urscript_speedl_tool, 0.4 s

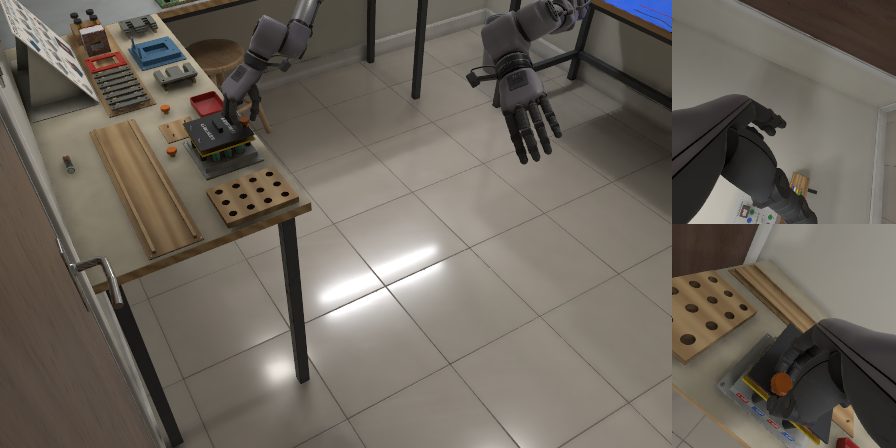R -252 878 1325, 0 100 1, -79 1 -61, 28, tips 15 26 124, 22 68 125, 5 68 125, -11 40 62, -28 39 54. L 334 659 887, 39 78 -49, 32 39 87, 96, tips 15 12 123, 26 -105 124, 5 -106 125, -16 -106 122, -40 -102 103. Base. Camera 1778, -1 69 73, 100 2 0

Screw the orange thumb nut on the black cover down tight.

speedl(in_tool([-0.004, 0.000, 0.001, 0.01, 0.00, -1.77]), a=5) # right
rq_move(183) # right
set_thumb([0.000, 0.000, 0.000]) # right
set_index([0.000, 0.000, 0.000]) # right
set_middle([0.000, 0.000, 0.000]) # right
set_ring([0.000, 0.001, 0.004]) # right
set_little([0.001, -0.004, 0.012]) # right
speedl(in_tool([0.000, 0.000, 0.000, 0.00, 0.00, 0.00]), a=5) # left
rq_move(0) # left
set_thumb([0.000, 0.000, 0.000]) # left
set_index([0.000, 0.000, 0.000]) # left
set_middle([0.000, 0.000, 0.000]) # left
set_ring([0.000, 0.000, 0.000]) # left
set_little([0.000, 0.000, 0.000]) # left
set_base([0.000, 0.000, 0.000])
